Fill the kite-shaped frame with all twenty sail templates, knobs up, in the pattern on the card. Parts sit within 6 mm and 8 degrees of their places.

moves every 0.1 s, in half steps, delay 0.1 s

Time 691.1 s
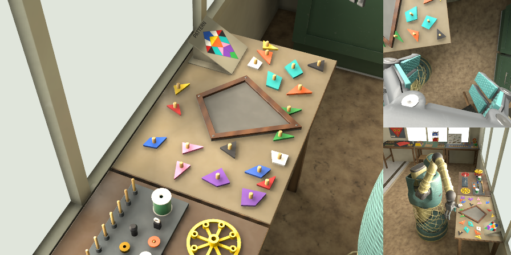C547 R636740607500600500576500565112e632644493

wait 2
Re499492503
R500502500e496482508
Re495476510
R499502498e495472510
Re496468512
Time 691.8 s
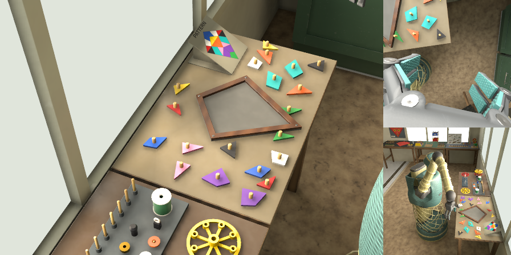C547 R636741607500600500576500565112e631641495

Re496468512
Re496470512
R500498500e496474512
Re497478510
hold
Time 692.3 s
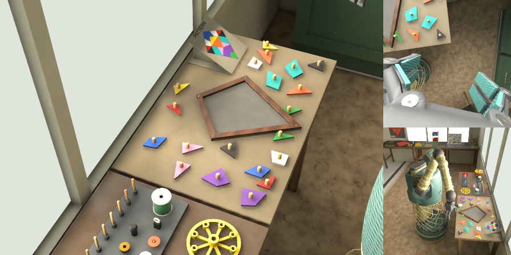C547 R636740607500600500576500565112e630633498

hold
hold
hold
hold
hold
B500500501
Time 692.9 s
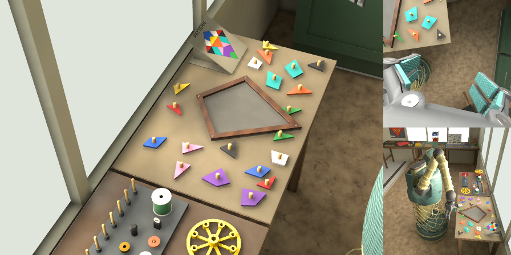C547 R636740607500600500576500565112e630632499

B498500507
B495500518
B491500532
R497498497 B488500544
B485499555
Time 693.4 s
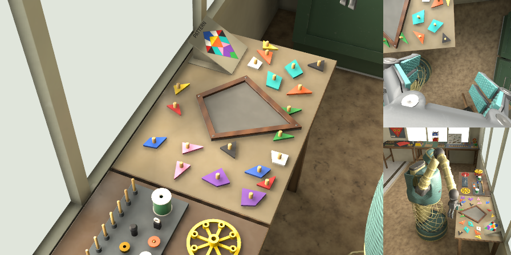C547 R626741604500600500571500570112e628632496

R497498499 B483499563
R497498497 B481499569
B479499573
R499500498 B479499575
B479499574
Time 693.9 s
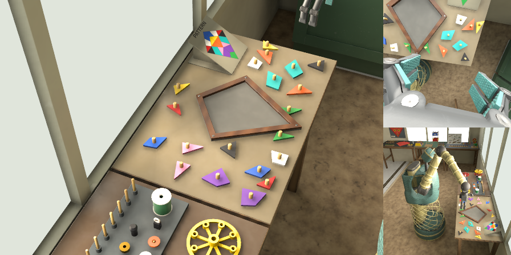C547 R588740584500600500551500586112e618632481

B480499571
B482499565
B485499556
R501500502 B487499546
B490499534
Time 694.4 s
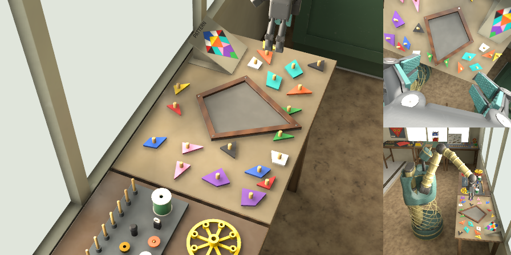C547 R559740557500600500529500596112e612632463

R503498501 B494500521
R503500501 B498500508
R503502503
hold
R500498500
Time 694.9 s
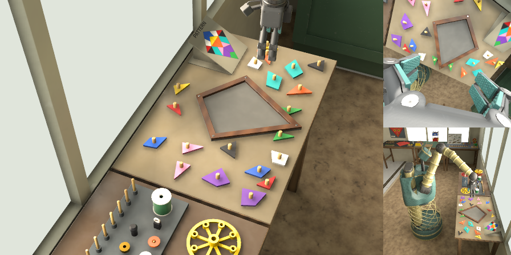C547 R554741551500600500524500597112e612632458

hold
hold
hold
R505500502500502500460
R513504506500504500460
R525520512500508500460
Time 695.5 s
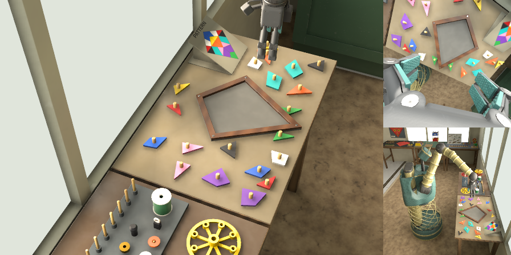C547 R554740551500600500524500597112e612632459

R539540520500516500500
R544564523500522500500
R543586521500524500500e467516528
R538598519502526499460
R531600517502528499460
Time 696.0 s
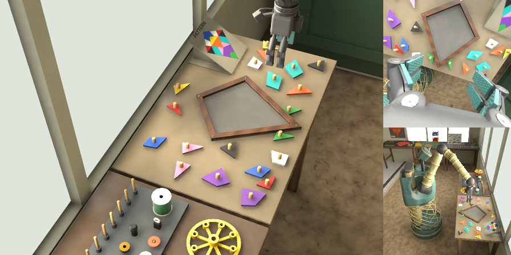C547 R564754556499600499539501592094e608633465

R528596514502526499460
R525592512500524500467e456528543
R520576508500520500500e462526536
R513556506502516499500
R508530504
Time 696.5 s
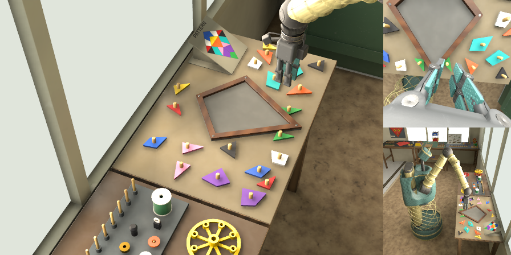C547 R571780560500600500560501580024e597640476

R503512501500504500500
hold
R502502499
hold
hold
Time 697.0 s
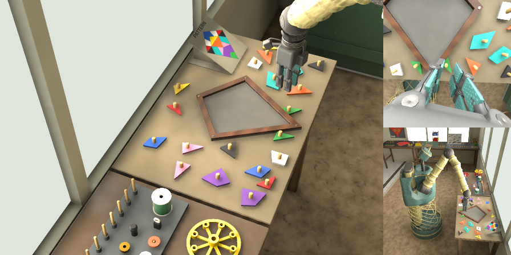C547 R572785560500600500563500577024e595642479

hold
R502536499500504500500
R504572501500508500500
R507588502500510500500e468532555
R507576502500510500500e472530552
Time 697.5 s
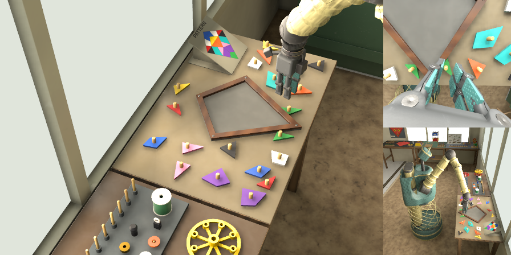C547 R572795561500600500566500575024e592644484

R506544498500508500500e484518533
Re496506512
R499500498
hold
R500500500
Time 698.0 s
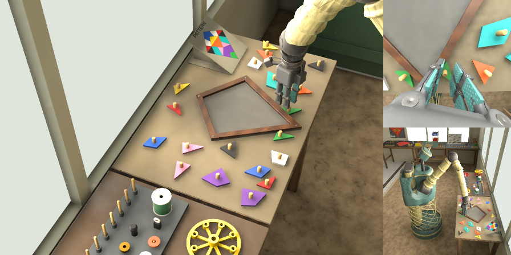C547 R573803561500600500570500572024e588649492

hold
hold
hold
hold
R499508498501498502500
R499516498
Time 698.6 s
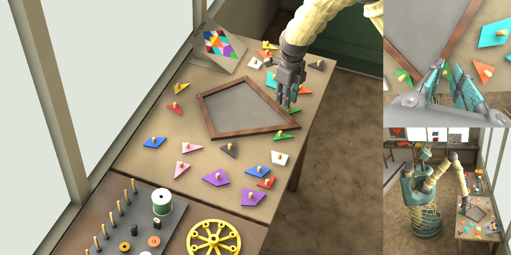C547 R573803561500600500569500572024e588649492

R500518500
R500516500500500500483
R499510498
hold
hold
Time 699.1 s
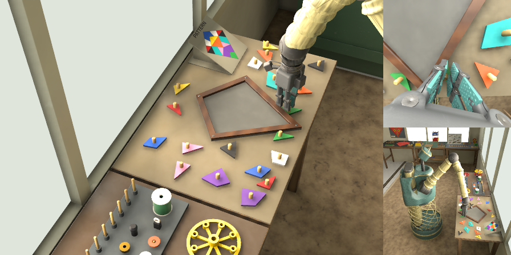C547 R573807561499600500569501572011e588650496

R500488500
R497474499
R490460489500506500500e500490451
R479456476500516500500e490494429
R457464456500528500500e476506407
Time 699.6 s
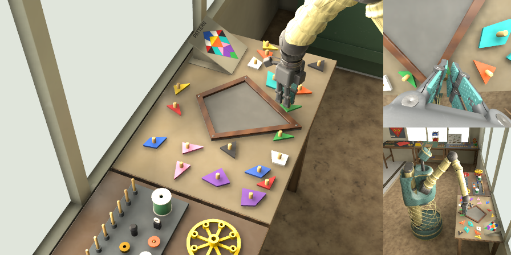C547 R572801559499600500571501570011e589648490

R444476443499538498500e465520398
R456494452499530498500e469522424
R473506471500518500500
R490508491
R497504499
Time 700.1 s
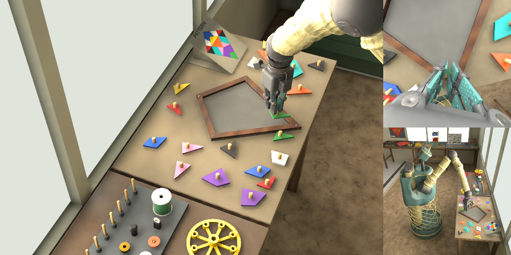C547 R561798548500600500586500551011e582652469

hold
hold
hold
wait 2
R499514498500502500500
R499528498
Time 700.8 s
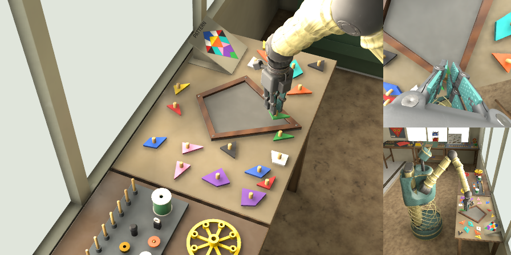C547 R561798548500600500586500551011e582652470

R500532500500502500500
R502524499
R501514497
R501508496
R501506497
